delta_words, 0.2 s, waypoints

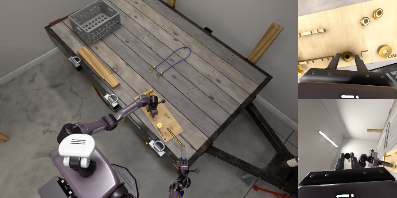R 268 1261 342, -3 -46 89, 12 88 46, 18. L 83 1479 685, 0 100 0, 31 0 -95, 49. Base. Camera 2246, 3 88 48, 100 -4 0

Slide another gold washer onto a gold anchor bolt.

R right 0 close 18 L down 2 tipaway 0 close 15 B500499500
